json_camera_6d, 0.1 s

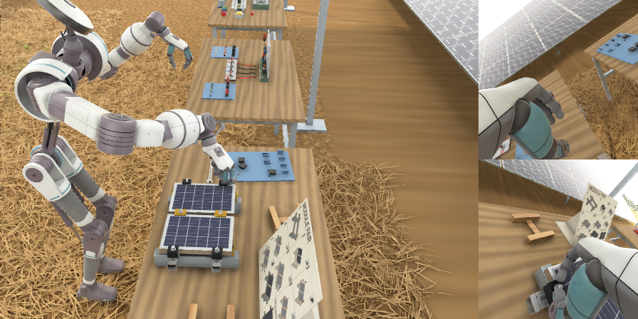R -65 92 1844, -3 83 56, 61 46 -65, 6, tips 24 39 133, 29 76 137, 9 56 78. L -319 -509 2404, -2 82 57, -100 -3 2, 40, tips 21 -28 153, 33 -89 155, 9 -88 155. Base. Camera 1232, 2 -83 -56
{"right": {"position": [-0.065, 0.092, 1.844], "rotation": [0.791, -0.323, 0.520, 0.611, 0.458, -0.646], "gripper": 0.006, "thumb": [0.024, 0.039, 0.133], "index": [0.029, 0.076, 0.137], "middle": [0.009, 0.056, 0.078]}, "left": {"position": [-0.319, -0.509, 2.404], "rotation": [-0.031, 0.566, -0.824, -0.999, -0.031, 0.016], "gripper": 0.040, "thumb": [0.021, -0.028, 0.153], "index": [0.033, -0.089, 0.155], "middle": [0.009, -0.088, 0.155]}, "base": [0.000, 0.000, 0.000]}

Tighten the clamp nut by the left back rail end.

{"right": {"position": [-0.064, 0.092, 1.843], "rotation": [0.411, -0.510, 0.756, 0.912, 0.245, -0.330], "gripper": 0.007, "thumb": [0.024, 0.039, 0.133], "index": [0.027, 0.078, 0.136], "middle": [0.009, 0.055, 0.086]}, "left": {"position": [-0.318, -0.509, 2.404], "rotation": [-0.031, 0.568, -0.823, -0.999, -0.032, 0.015], "gripper": 0.040, "thumb": [0.021, -0.028, 0.153], "index": [0.033, -0.089, 0.155], "middle": [0.009, -0.088, 0.155]}, "base": [0.000, 0.000, 0.000]}
